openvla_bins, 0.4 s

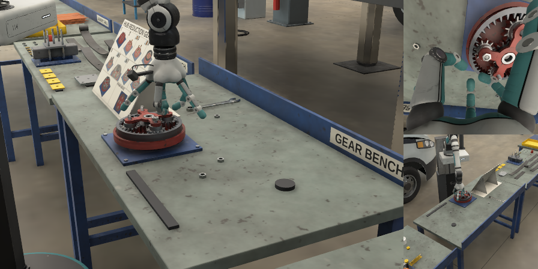R -91 -61 1420, 2 93 37, 33 -35 88, 31, tips 0 -24 132, 112 -36 129, 14 19 132, -13 19 132, -112 -36 130. Base. Camera 584, -2 -93 -37

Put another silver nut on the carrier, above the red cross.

194 144 104 128 147 135 49 128 128 128 128 128 128 128 128 128 128 128 128 128 128 128 128 128 128
